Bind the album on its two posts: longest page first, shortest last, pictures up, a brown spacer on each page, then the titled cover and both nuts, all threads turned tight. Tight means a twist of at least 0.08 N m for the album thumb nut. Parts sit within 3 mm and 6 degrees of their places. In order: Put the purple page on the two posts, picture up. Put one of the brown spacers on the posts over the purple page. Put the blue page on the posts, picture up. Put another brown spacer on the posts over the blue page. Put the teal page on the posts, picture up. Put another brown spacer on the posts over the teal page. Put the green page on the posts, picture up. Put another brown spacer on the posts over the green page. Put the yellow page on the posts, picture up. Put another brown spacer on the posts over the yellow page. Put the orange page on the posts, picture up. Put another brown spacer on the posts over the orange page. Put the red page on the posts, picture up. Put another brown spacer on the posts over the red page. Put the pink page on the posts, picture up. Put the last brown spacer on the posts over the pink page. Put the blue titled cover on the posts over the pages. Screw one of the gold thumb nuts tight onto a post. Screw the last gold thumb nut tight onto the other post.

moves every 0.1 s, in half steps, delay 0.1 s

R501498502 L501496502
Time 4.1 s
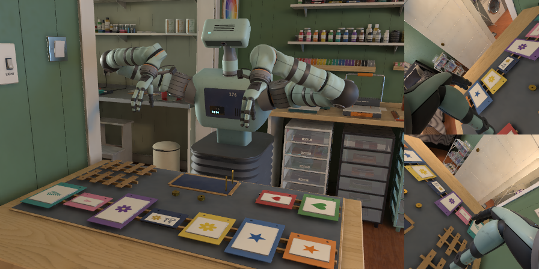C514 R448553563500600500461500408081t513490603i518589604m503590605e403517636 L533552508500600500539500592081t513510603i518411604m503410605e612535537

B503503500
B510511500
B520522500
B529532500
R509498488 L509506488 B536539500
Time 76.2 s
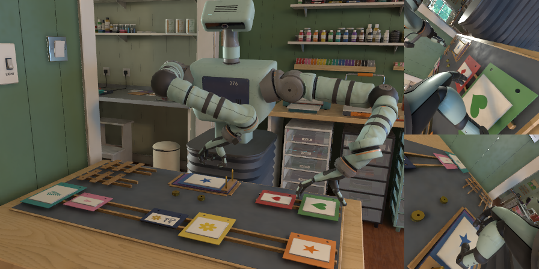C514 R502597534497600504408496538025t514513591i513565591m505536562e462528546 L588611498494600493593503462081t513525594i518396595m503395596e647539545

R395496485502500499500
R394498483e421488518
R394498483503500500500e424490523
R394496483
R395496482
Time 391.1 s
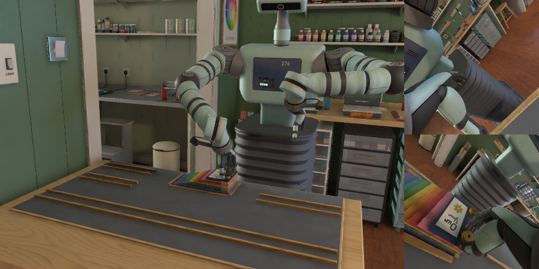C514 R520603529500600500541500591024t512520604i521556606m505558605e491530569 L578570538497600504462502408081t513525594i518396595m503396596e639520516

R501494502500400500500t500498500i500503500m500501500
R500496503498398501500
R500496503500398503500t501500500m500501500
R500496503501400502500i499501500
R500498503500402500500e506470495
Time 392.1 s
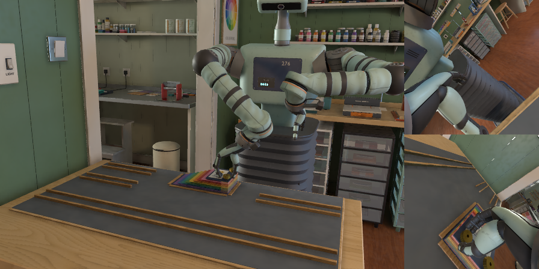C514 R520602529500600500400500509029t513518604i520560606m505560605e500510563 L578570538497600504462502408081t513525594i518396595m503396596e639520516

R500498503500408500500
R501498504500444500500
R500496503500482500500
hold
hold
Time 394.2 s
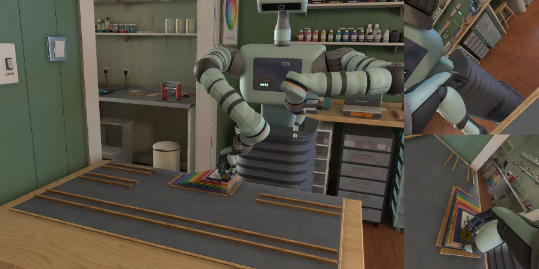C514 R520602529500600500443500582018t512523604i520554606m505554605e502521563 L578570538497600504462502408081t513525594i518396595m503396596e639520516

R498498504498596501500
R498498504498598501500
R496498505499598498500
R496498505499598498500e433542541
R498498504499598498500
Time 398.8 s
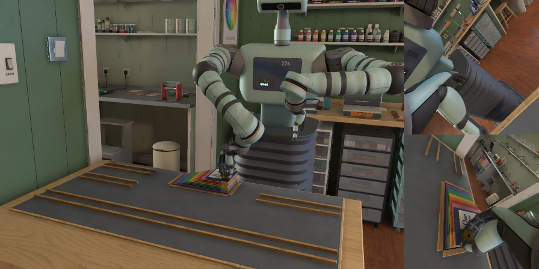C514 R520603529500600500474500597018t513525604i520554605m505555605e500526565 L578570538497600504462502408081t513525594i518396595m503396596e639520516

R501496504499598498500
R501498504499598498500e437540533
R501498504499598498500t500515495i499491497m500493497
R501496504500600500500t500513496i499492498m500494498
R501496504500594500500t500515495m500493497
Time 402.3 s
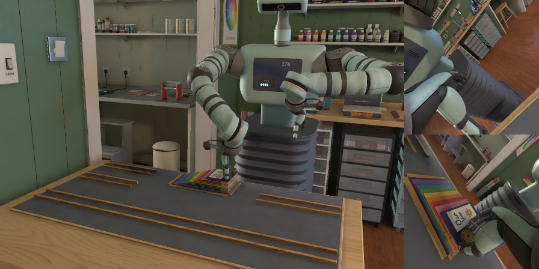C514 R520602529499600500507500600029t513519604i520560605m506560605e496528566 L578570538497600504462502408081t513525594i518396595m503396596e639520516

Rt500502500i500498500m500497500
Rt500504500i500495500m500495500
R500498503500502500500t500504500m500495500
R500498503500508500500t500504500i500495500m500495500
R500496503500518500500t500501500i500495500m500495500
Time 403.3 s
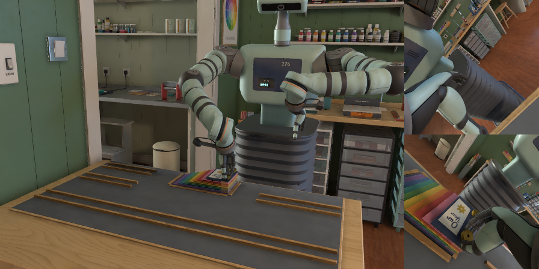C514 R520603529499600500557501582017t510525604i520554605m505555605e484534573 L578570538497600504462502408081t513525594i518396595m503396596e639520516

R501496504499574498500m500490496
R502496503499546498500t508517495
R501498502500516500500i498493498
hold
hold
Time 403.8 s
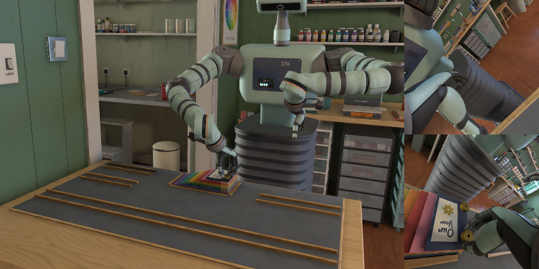C514 R519602530500600500586500552017t508525604i521552605m506555605e477539580 L578570538497600504462502408081t513525594i518396595m503396596e639520516

Rt507513496i498495498m499492497
Rt502505499i499498499m500497499
Rt500499500i500501500m500501500
Rt500499500i500501500m500501500
Rt501498500i500502500m500502500
Rt501498500i500502500m500502500
Rt501496500i500504500m500504500
Rt500497500m500502500
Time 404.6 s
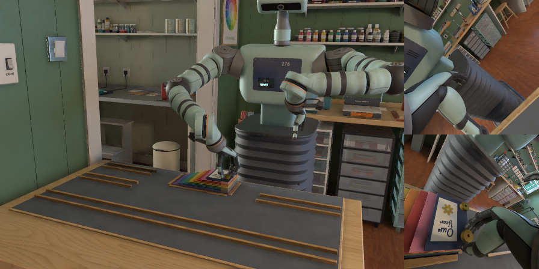C514 R520603529500600500586500552024t508521604i521556605m506559605e477539580 L578570538497600504462502408081t513525594i518396595m503396596e639520516

Rt500498500i500503500
Rt502499500
Rt503499501
Rt503499501i499501501
hold
Rt502500500i499501500
hold
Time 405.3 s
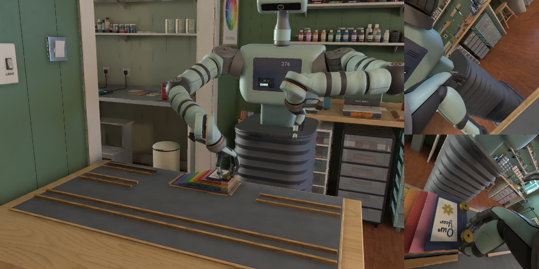C514 R520603529500600500586500552029t512518604i520560605m506560605e477539580 L578570538497600504462502408081t513525594i518396595m503396596e639520516

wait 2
R500484503500492500500t500498500i500502500m500502500
R501470504500482500500
R503468508500474500500
R505474514500468500500
R509484518500464500500
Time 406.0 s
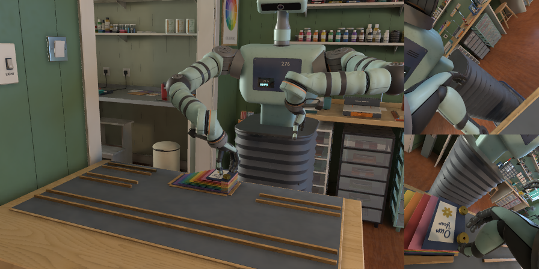C514 R520598530500600500577500564033t512517604i520562605m506562605e478534577 L578570538497600504462502408081t513525594i518396595m503396596e639520516

R510492523500462500500
R508496524500460500500
R510496523500460500500
R511498524501462502500
R509498526501462502500
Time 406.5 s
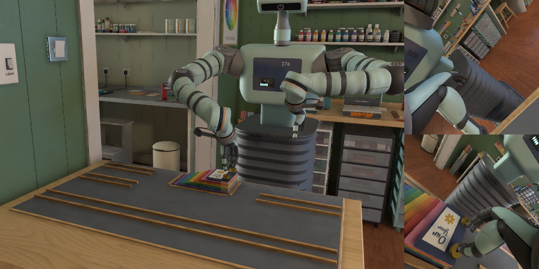C514 R522596536500600499549501587033t512517604i520562605m506562605e481530574 L578570538497600504462502408081t513525594i518396595m503396596e639520516

R509496526500462500500
R510496523502462499500
R508498524500462500500
R509496526500462500500
R509498526501464502500
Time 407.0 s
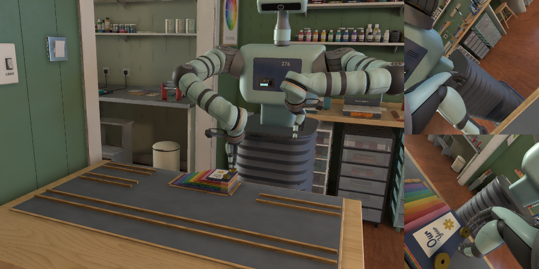C514 R525597542500600499514501599033t512517604i520562605m506562605e484525571 L578570538497600504462502408081t513525594i518396595m503396596e639520516

R509500521500464500500
R507510515500468500500
R502520509500474500500
R501524504500480500500
R500520503500486500500
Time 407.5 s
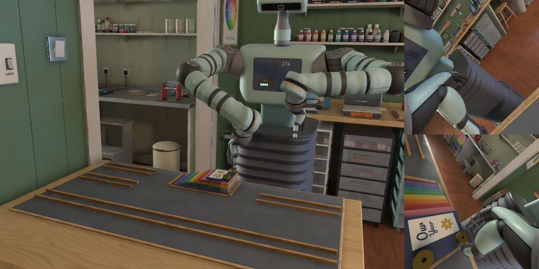C514 R526600546500600500484500599033t512517604i520562605m506562605e488525569 L578570538497600504462502408081t513525594i518396595m503396596e639520516

R500510503
R500502503500498500500
hold
hold
Rt500503500i500498500m500497500
R500496503500504500500t500506500i500492500m500495500
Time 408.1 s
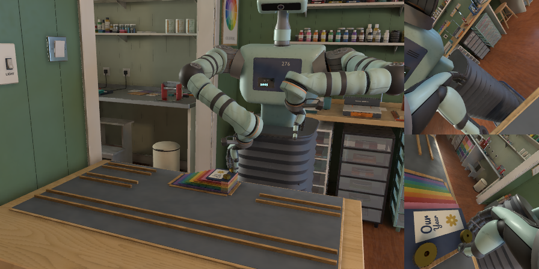C514 R526603546500600500480500598033t512517604i520562605m506562605e489525568 L578570538497600504462502408081t513525594i518396595m503396596e639520516

R500496503500508500500i500490500m500495500
R500498503500520500500t500505500i500495500m500494500
R501498502500552500500t500504500i500496500m500494500
R501498502499584498500t501503499i500498499m500499499
R500498503497598500500t501509497i499494498m499498498
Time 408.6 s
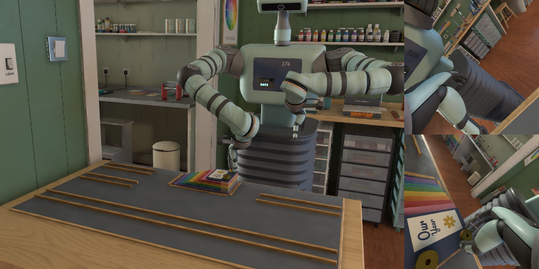C514 R527602546500600500500500600020t512522605i520555606m506555606e486528570 L578570538497600504462502408081t513525594i518396595m503396596e639520516

R497498502500602500500t503515495i498491497m499495497e437558563
R498498504500602500500t503518494i498491497m499493497
R501498504500596500500t505516495i498491497
R501496502499560498500t508517495i498490497m500491497
R500496503t511516495
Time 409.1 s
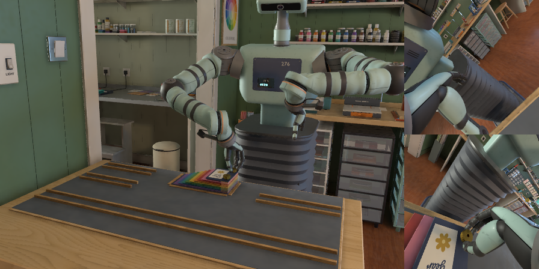C514 R526603546499600500584500555016t506525603i520553605m505554604e469543589 L578570538497600504462502408081t513525594i518396595m503396596e639520516

hold
R501498502500500500500t513517495m500493497
Rt510513497i499493498m500495498
Rt503504499i499497499m500498499
Rt499500500i500501500m500501500
Rt500499500m500501500
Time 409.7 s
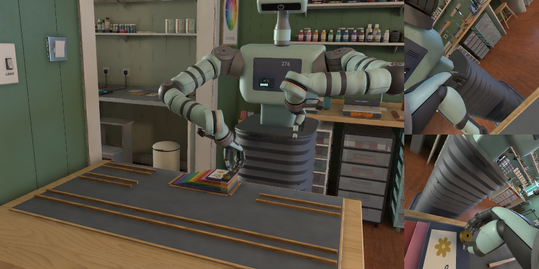C514 R526603546500600500585500552017t505524603i521553605m506554604e469543589 L578570538497600504462502408081t513525594i518396595m503396596e639520516

R500496503t501498500i500502500m500502500
Rt501498500i500502500m500502500
Rt501496500i500504500m500504500
Rm500503500
Rt502498500i500503500
Rt505499501
Rt505500501i499502500m500501500
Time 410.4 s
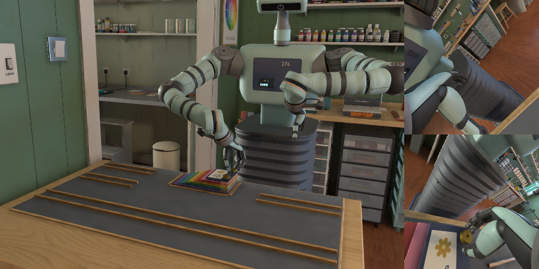C514 R526602546500600500585500552027t506519603i521558605m506559605e468543590 L578570538497600504462502408081t513525594i518396595m503396596e639520516

Rt505500501
hold
hold
R501492502t501494500i500506500m499506501
R500482503t501488500i500511500m499512501
R498470504t501484500i500515500m500516500
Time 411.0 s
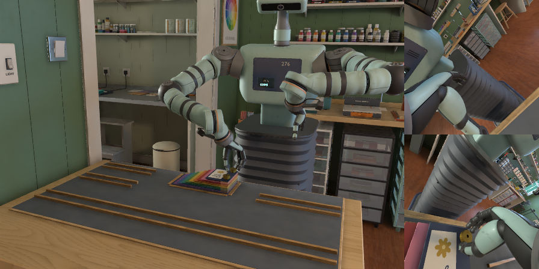C514 R526601546500600500585500552034t512516604i520563605m505563605e468543590 L578570538497600504462502408081t513525594i518396595m503396596e639520516

R492462506
R477458513t500493500m500506500
R460460520
R441464528
R424468536
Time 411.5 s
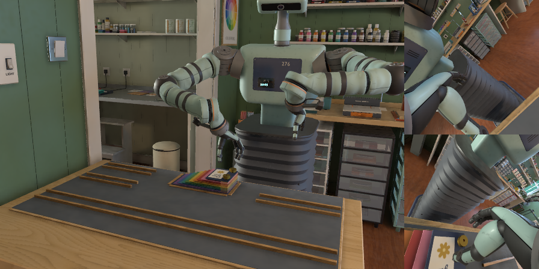C514 R521593548500600499586500552061t513502604i520576605m505576605e463538593 L578570538497600504462502408081t513525594i518396595m503396596e639520516

R419470539
R418472540
R418472540
R419472539
R426472534
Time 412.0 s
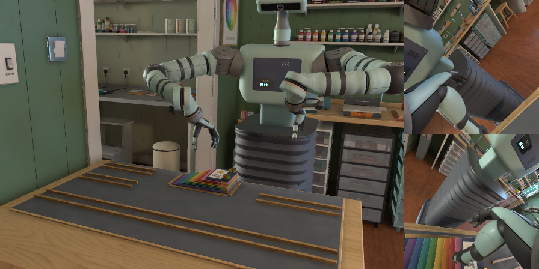C514 R497584559500600499586500552062t513502604i520576605m505576605e450526611 L578570538497600504462502408081t513525594i518396595m503396596e639521516

R435476530
R453482524
R472488516
R489492509
hold
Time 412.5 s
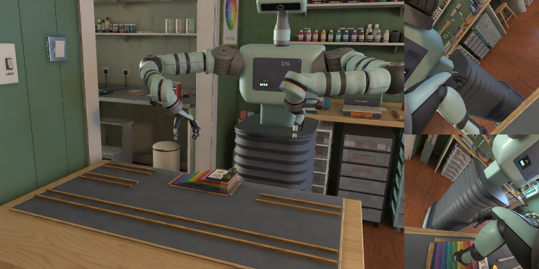C514 R483580565500600499586500552062t513502604i520576605m505576605e447521619 L578570538497600504462502408081t513525594i518396595m503396596e639521516

hold
hold
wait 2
R502498499
hold
hold
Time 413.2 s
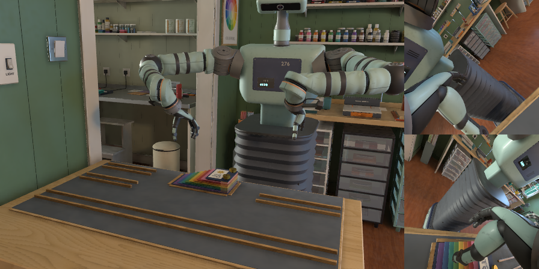C514 R483580565500600500585500552062t513502604i520576605m505576605e447520618 L578570538497600504462502408081t513525594i518396595m503396596e639520516

hold
hold
hold
hold
hold
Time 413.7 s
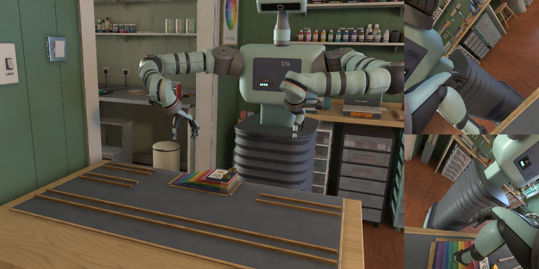C514 R483580565500600500585500552062t513502604i520576605m505576605e447520618 L578570538497600504462502408081t513525594i518396595m503396596e639520516

hold
hold
hold
hold
hold
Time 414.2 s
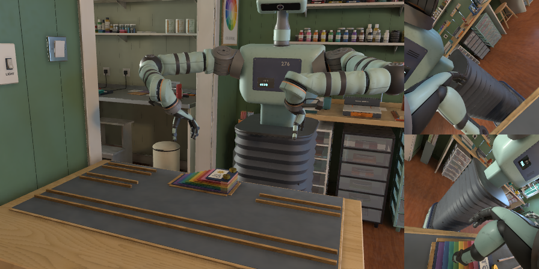C514 R483580565500600500585500552062t513502604i520576605m505576605e447520618 L578570538497600504462502408081t513525594i518396595m503396596e639521516

done
